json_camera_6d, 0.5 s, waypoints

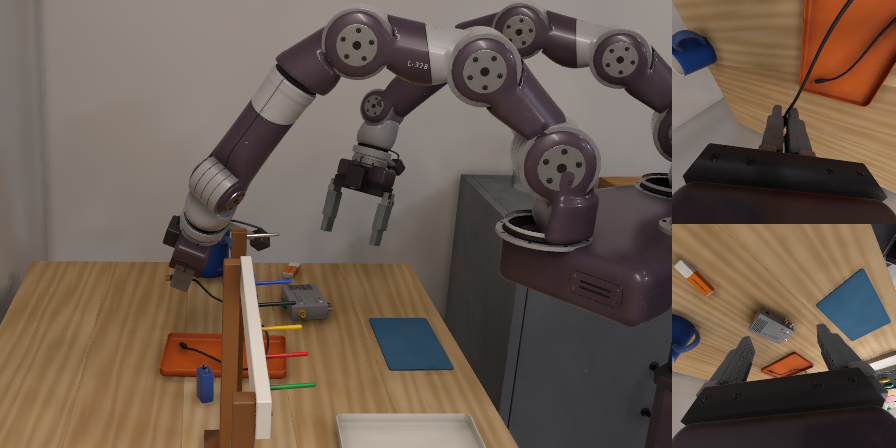R 27 14 1582, -25 97 7, 86 26 -43, 88. L -238 84 1377, -34 62 71, -19 69 -70, 10. Camera 652, 6 -95 -32
{"right": {"position": [0.027, 0.014, 1.582], "rotation": [0.438, 0.046, 0.898, 0.864, 0.255, -0.434], "gripper": 0.088}, "left": {"position": [-0.238, 0.084, 1.377], "rotation": [0.921, 0.370, 0.123, -0.185, 0.692, -0.698], "gripper": 0.010}}

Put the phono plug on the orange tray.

{"right": {"position": [0.027, 0.014, 1.581], "rotation": [0.438, 0.046, 0.898, 0.864, 0.255, -0.434], "gripper": 0.088}, "left": {"position": [-0.246, 0.139, 1.370], "rotation": [0.783, 0.168, 0.598, 0.369, 0.649, -0.666], "gripper": 0.000}}
